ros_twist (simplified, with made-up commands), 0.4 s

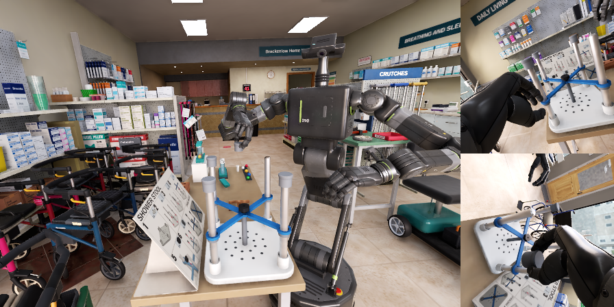R 432 -177 356, 40 -13 -91, 30 96 0, 28, tips 15 24 124, 24 65 125, 6 68 125, -10 43 56, -22 42 51. L 460 201 248, 27 -54 -80, -71 45 -54, 13, tips 15 -33 124, 21 -60 125, 4 -60 125, -12 -61 121, -28 -63 110. Base. Camera 1100 361 552, -72 -64 -26, -66 75 -4

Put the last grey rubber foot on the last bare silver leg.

right_twist: {linear: {x: -0.001, y: 0.223, z: 0.037}, angular: {x: 0.00, y: -0.01, z: 0.69}}
right_gripper: {position: 0.013}
right_thumb: {thumb_x: 0.000, thumb_y: 0.000, thumb_z: 0.000}
right_index: {index_x: 0.000, index_y: 0.000, index_z: 0.000}
right_middle: {middle_x: 0.000, middle_y: 0.000, middle_z: 0.000}
right_ring: {ring_x: 0.000, ring_y: 0.000, ring_z: 0.000}
right_little: {little_x: 0.000, little_y: 0.000, little_z: 0.000}
left_twist: {linear: {x: 0.001, y: 0.001, z: 0.000}, angular: {x: 0.00, y: 0.00, z: 0.00}}
left_gripper: {position: 0.013}
left_thumb: {thumb_x: 0.000, thumb_y: 0.000, thumb_z: 0.000}
left_index: {index_x: 0.000, index_y: 0.000, index_z: 0.000}
left_middle: {middle_x: 0.000, middle_y: 0.000, middle_z: 0.000}
left_ring: {ring_x: 0.000, ring_y: 0.000, ring_z: 0.000}
left_little: {little_x: 0.000, little_y: 0.000, little_z: 0.000}
cmd_vel: {linear: {x: 0.000, y: 0.000}, angular: {z: 0.000}}
